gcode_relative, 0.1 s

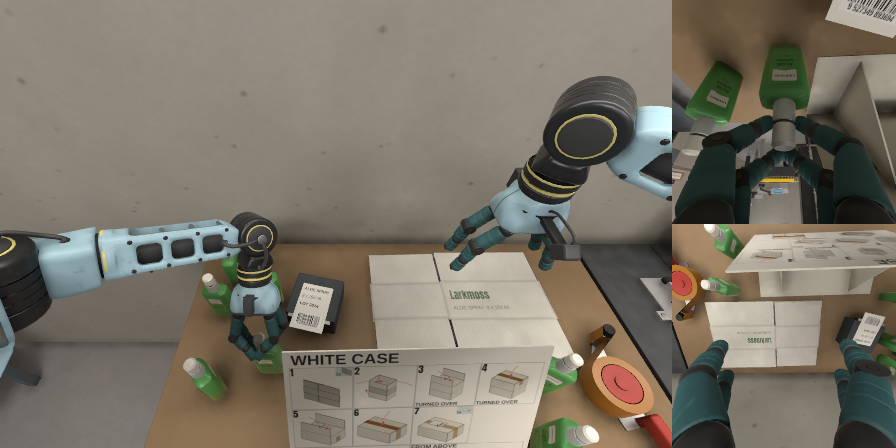R 403 -247 363, 0 0 -100, 0 100 0, 112, tips 19 -66 131, 19 66 131, -19 66 131, -19 -66 131. L 332 145 163, -58 2 -82, -3 -100 0, 18, tips 19 17 130, 19 -17 131, -19 -5 129, -19 5 129. Base. Head 0 49. Camera 133 0 741, 66 0 -75, 0 -100 0

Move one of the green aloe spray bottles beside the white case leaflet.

T2 G91 G1 X-0.1 Y0.0 Z-0.5 A0.0 B0.0 C0.0 S3.1
